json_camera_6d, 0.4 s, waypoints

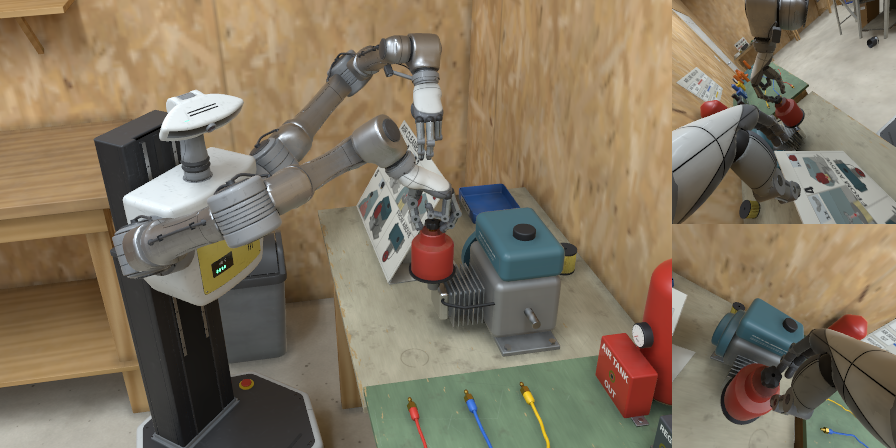R 203 -1 1517, 5 87 50, 99 0 -11, 34, tips 14 25 134, 25 75 135, 7 75 135, -11 44 71. L 208 -185 1725, 5 86 50, -5 -50 86, 65, tips 12 -10 134, 26 -91 135, 7 -92 135, -11 -44 72. Base. Camera 1045, -5 -86 -50
{"right": {"position": [0.203, -0.001, 1.517], "rotation": [0.092, -0.501, 0.861, 0.994, 0.001, -0.106], "gripper": 0.034, "thumb": [0.014, 0.025, 0.134], "index": [0.025, 0.075, 0.135], "middle": [0.007, 0.075, 0.135], "ring": [-0.011, 0.044, 0.071]}, "left": {"position": [0.208, -0.185, 1.725], "rotation": [-0.997, 0.069, -0.018, -0.050, -0.500, 0.865], "gripper": 0.065, "thumb": [0.012, -0.010, 0.134], "index": [0.026, -0.091, 0.135], "middle": [0.007, -0.092, 0.135], "ring": [-0.011, -0.044, 0.072]}, "base": [0.000, 0.000, 0.000]}

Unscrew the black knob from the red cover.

{"right": {"position": [0.179, -0.016, 1.546], "rotation": [0.097, -0.497, 0.862, 0.994, -0.001, -0.113], "gripper": 0.034, "thumb": [0.015, 0.026, 0.134], "index": [0.025, 0.075, 0.135], "middle": [0.007, 0.075, 0.136], "ring": [-0.011, 0.043, 0.070]}, "left": {"position": [0.208, -0.187, 1.727], "rotation": [-0.997, 0.070, -0.018, -0.051, -0.499, 0.865], "gripper": 0.066, "thumb": [0.012, -0.010, 0.134], "index": [0.026, -0.091, 0.135], "middle": [0.007, -0.092, 0.135], "ring": [-0.011, -0.044, 0.071]}, "base": [0.001, 0.000, -0.002]}
